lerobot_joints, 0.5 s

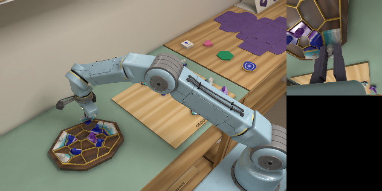R joints -25 56 -1 59 -19 76 101, 665 283 89, 0 1 -100, 99 -15 0, 12. Torso joints 497. Base. Camera -28 636 884, 53 -51 -68, -70 -72 0
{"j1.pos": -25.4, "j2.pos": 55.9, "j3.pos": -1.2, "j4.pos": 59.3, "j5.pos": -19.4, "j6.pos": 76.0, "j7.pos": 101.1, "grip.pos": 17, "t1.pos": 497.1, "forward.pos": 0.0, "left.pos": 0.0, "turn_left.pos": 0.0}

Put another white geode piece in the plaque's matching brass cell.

{"j1.pos": -25.4, "j2.pos": 58.2, "j3.pos": -1.3, "j4.pos": 61.1, "j5.pos": -17.8, "j6.pos": 70.6, "j7.pos": 103.0, "grip.pos": 10, "t1.pos": 497.1, "forward.pos": 0.0, "left.pos": 0.1, "turn_left.pos": 0.0}
